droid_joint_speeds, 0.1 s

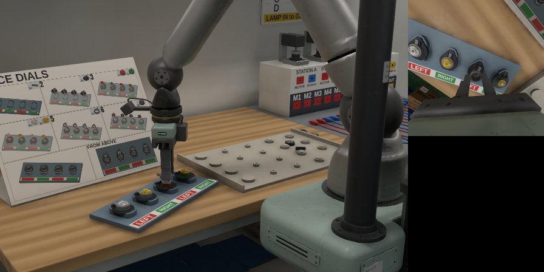R joints -17 27 19 121 -16 34 -2, 402 228 56, 0 0 -100, 75 -66 0, 27. Torso joints 508. Base. Camera -608 863 507, 77 -56 -29, -59 -81 0

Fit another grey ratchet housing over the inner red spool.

[-0.03, 0.03, -0.02, 0.01, -0.02, -0.05, 0.03, 0.83, 0.000, 0.000, 0.000, 0.00]
